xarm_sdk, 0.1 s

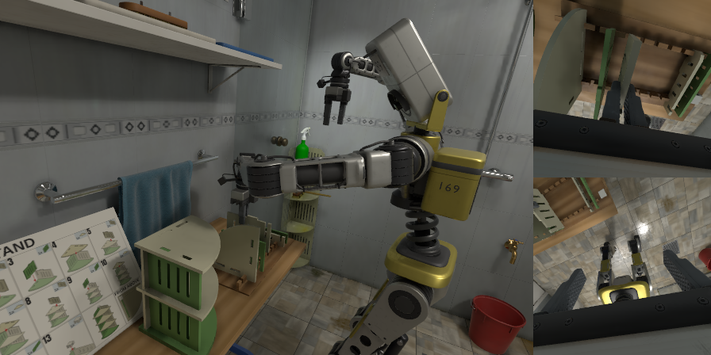R 348 -77 520, 0 0 -100, 0 -100 0, 110. L 491 232 169, 0 0 -100, 22 -98 0, 7. Base. Camera -108 928 602, 57 -77 -28, -79 -61 8
right.set_servo_cartesian([348.3, -77.3, 520.4, -180.0, 0.0, 0.0])
right.set_gripper_position(850)
left.set_servo_cartesian([491.0, 232.5, 169.1, 179.8, -0.1, 12.7])
left.set_gripper_position(56)
base.move(0.0, 0.0, 0.0)

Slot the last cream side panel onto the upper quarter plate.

right.set_servo_cartesian([348.2, -77.3, 520.6, -180.0, 0.0, 0.0])
left.set_servo_cartesian([493.9, 237.6, 230.8, 180.8, 0.3, 10.2])
left.set_gripper_position(0)
base.move(-0.1, 0.0, 0.0)
